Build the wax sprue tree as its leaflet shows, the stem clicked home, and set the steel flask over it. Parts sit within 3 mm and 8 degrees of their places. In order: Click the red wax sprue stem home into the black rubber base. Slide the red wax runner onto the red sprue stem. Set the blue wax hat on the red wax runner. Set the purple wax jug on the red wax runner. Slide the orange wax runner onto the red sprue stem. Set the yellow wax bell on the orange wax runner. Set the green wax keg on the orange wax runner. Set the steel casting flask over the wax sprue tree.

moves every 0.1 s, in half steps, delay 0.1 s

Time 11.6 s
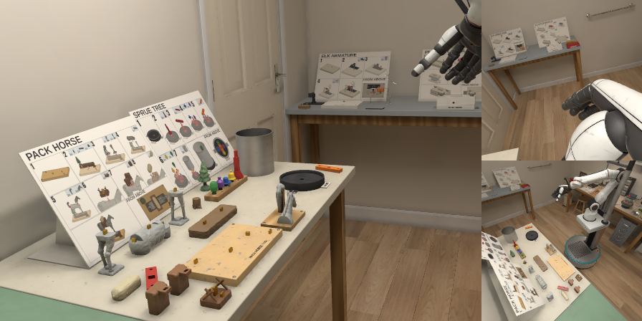C516 R629544599447572545574513566136t521485675i530648677m506649678r482650673l460647646e691481457

hold
R500504500
R500516500e500518500
R499528502e500532500
R499528502e500532500
R500514500e500516500
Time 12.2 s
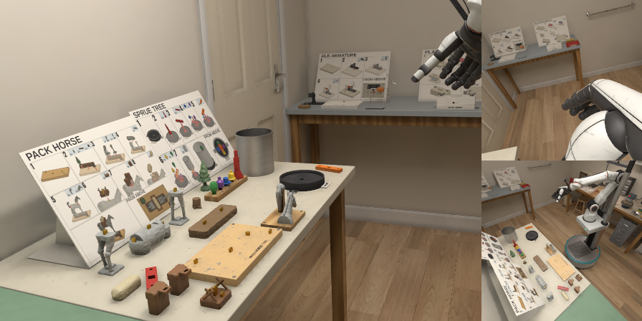C516 R629549599447572545574513566136t521485675i530648677m506649678r482650673l460647646e691484457

R500504500e500504500
hold
hold
B501501500
B505506500
B513514500
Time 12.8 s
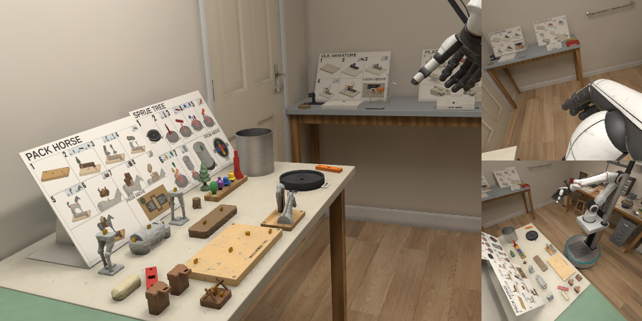C516 R629550599447572545574513566136t521485675i530648677m506649678r482650673l460647646e691486457

B522522500
B529530500
B535537500
B539542500
B543545500
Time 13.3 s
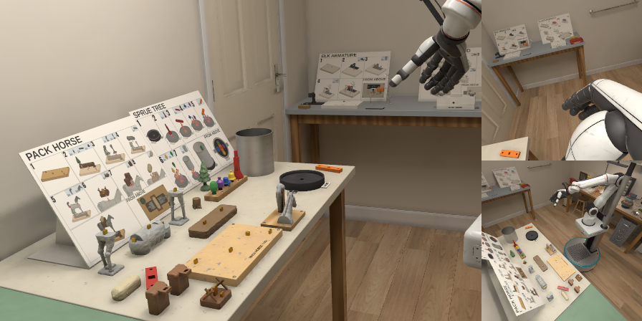C516 R611550597447572545574513566136t521485675i530648677m506649678r482650673l460647646e673486455

B545547500
B545546501
B543545501
B540542500
B535536500
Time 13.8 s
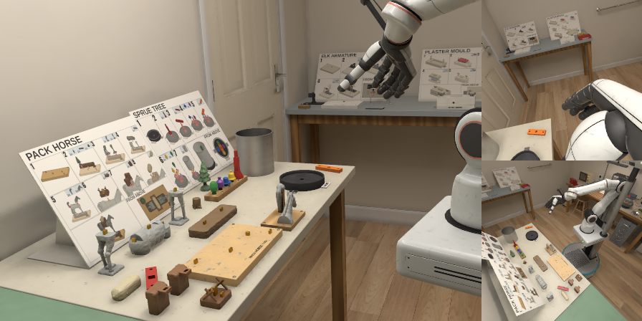C516 R576550593447572545574513566136t521484675i530648677m506649678r482650673l460647646e639486451

B529530500
B522523500
B514516500
B506507500
hold
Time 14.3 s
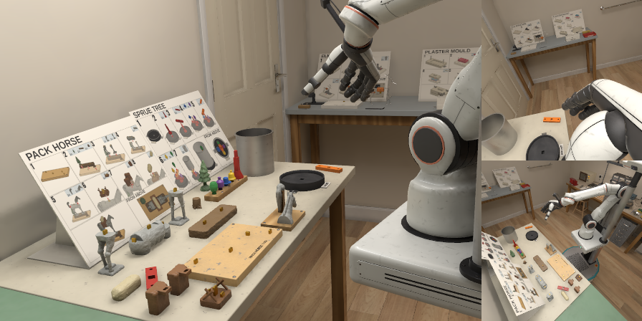C516 R555550590448572545574512566136t521484675i530648677m506649678r482650673l460647646e618486449

hold
hold
hold
hold
Ri499500500m500493500r500499500
Ri496500500m500459494r500474501l501492504
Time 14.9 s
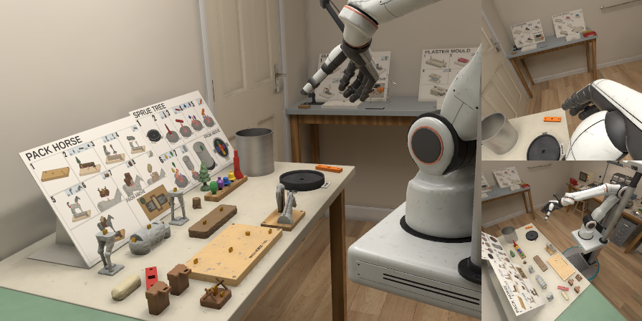C516 R555550590447572545574513566136t521484675i530648677m506649678r482650673l460647646e618486448

Ri494500500m501425465r501432485l504456509
Ri493500499m503429440r503414443l509416484
Rm504461439r503442428l509421443
Rm502488464r503480442l507459436
Rr501498481l501495459
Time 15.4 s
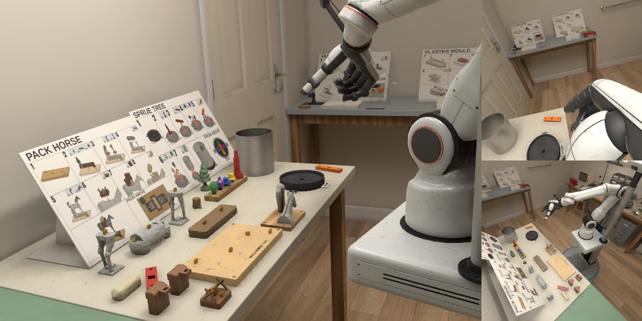C516 R555550590447572545574513566098t521484675i522644678m508564619r485558619l469560628e618486448

Rr500500497l500503485
R499500502t500502500i500499500m500500499r500500497
R487498509499490493500t500507501i500494500
R472494517499480484500t500512501i500491500l500500499
R462494524497476479500t500515501i500492499
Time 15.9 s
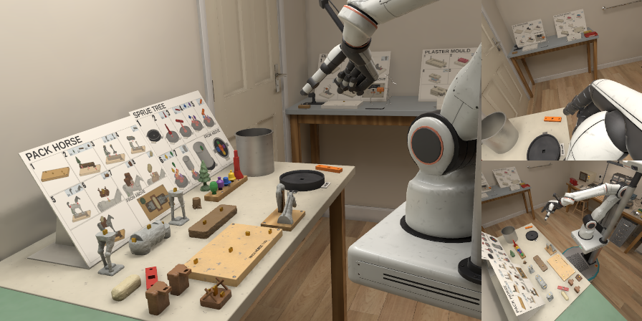C516 R554550591448573543572511568091t522488676i522639679m509562606r486557595l470556585e617485450

R459494525497474479500t500513500i500491499
R462494524499474479500t500512500i500489500
R462494524501474480500t500512500i500488500
R462498524501472480500t500512500i500488500
R464500525499472479500t500511500i500489500
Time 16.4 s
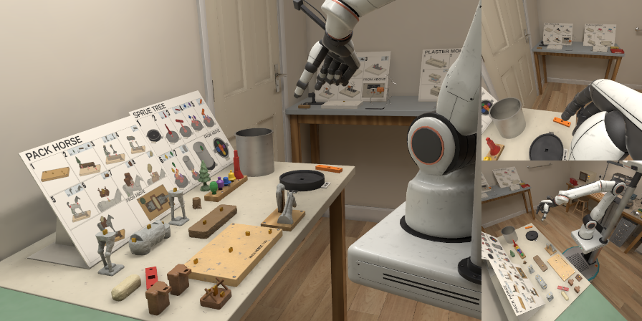C516 R544549596455584530555500584061t522509677i522622678m509562606r486557594l470555585e611479461

R464500525501474480500t500510500i500488500
R463500526502474481500t500510500i500488500
R463502526502474481500t500509500i500488500
R463502526501472479500t500509500i500495500
R463504526503472479500t499500500i500497500
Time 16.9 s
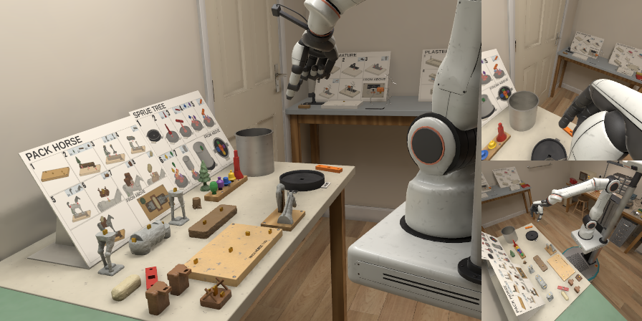C516 R534550603467592520530491595035t522525677i522603678m509562606r486557594l470555585e604475472

R465506527502474481500t500511498i501486497m500500497r500501497l500500498
R465508527502474481500t500503500i500498500m500501500r500500499l501500500
R465508527504474482500t500504500m500500501
R465508527504472482500t501506499i500497499m500500501r499500500l501500500
R465510527504472482500t500501500i499502500m500500501r500500501l500500501
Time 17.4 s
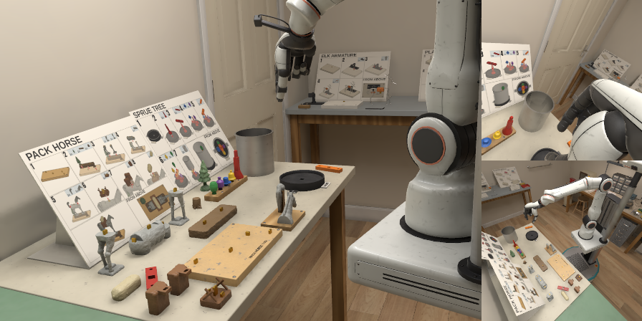C516 R524552610482597514502486599025t521533676i522597678m509562605r486557593l470555584e597474485

R466512528504474482500
R466514528506474483500
R466516528506474483500
R466518530507472481500
R466518530507472481500
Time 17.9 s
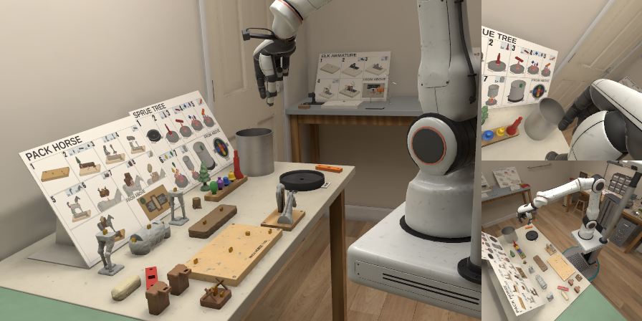C516 R515556618497599515474485595024t522535676i522599678m509562606r486557594l470555585e589474496

R466520530506472483500
R466522530506472483500
R466524530509474482500
R466526530509474482500
R466528530509472482500
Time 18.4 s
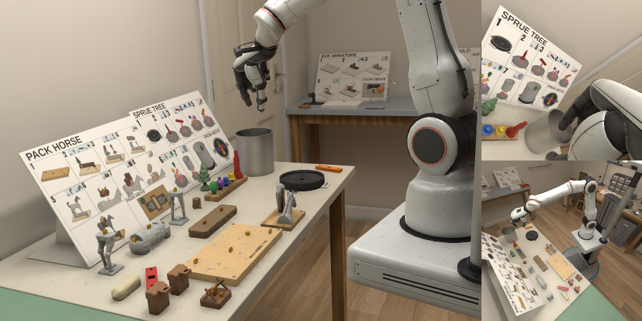C516 R506562627511597521447488584024t522535676i522599678m509562606r486557594l470555585e580477507

R466532530508472484500
R466534528510474485500
R466538530510474483500
R466544528510472483500
R466552528510472485500
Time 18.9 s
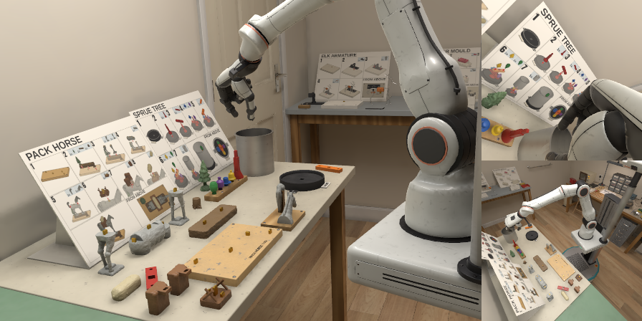C516 R496572637522592532426494567024t522535676i522599678m509562606r486557594l470555585e571483519

R470558525510474485500
R479554516507482490500
R490542506504490495500
R497524501
R501508498
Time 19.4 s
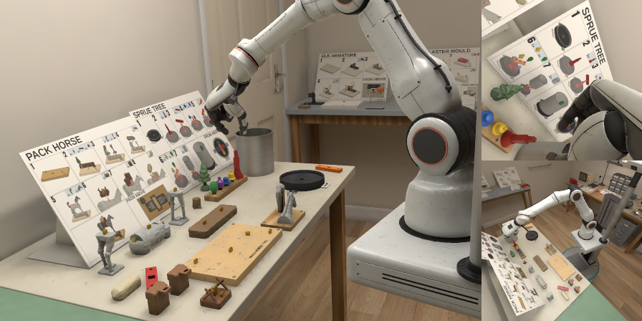C516 R489586643526587543414501551025t522535676i522599678m509562606r486557594l470555585e563489527

hold
hold
hold
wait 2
R503496499
hold
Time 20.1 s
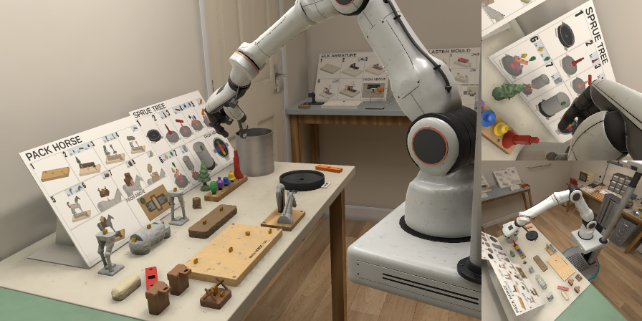C516 R489587643525587543414500550025t522535676i522599678m509562606r486557594l470555585e563489527

hold
hold
R500516496t500504500i500496500
R499534493
R499548493500498500500i500495500
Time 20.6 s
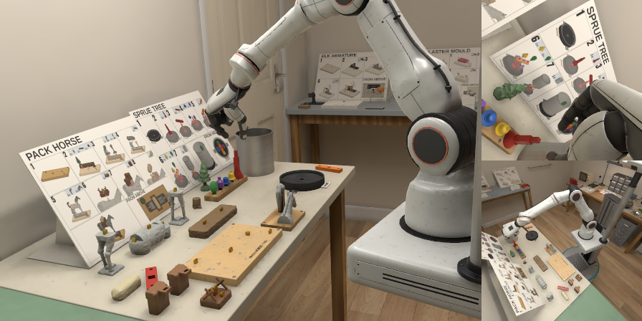C516 R489589642525587543414500550022t522536676i522597678m509562606r486557594l470555585e563490527

R499552493t500499500i500499500
R501558494t500505499i500494499m500500498r500500498l500500498
R501552498t500500501i500498500m499500500r499500500l500500499
R501542498t500502500i500496499m500500499r500500499
R501530498t500510498i501489497m500500497r500501497l501501498
